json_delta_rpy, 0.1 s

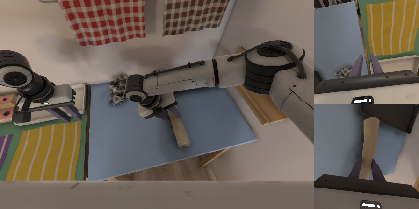R 427 -70 55, 12 -49 -86, 19 -84 51, 34. L 392 316 111, 8 2 -100, -22 98 0, 30. Base. Head 0 56. Camera 141 0 573, 56 0 -83, 0 -100 0

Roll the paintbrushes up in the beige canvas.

{"right": {"position": {"x": -1.2, "y": 5.3, "z": -1.7}, "rotation": {"roll": 0.9, "pitch": 0.3, "yaw": 0.0}, "grip": 0.25}}
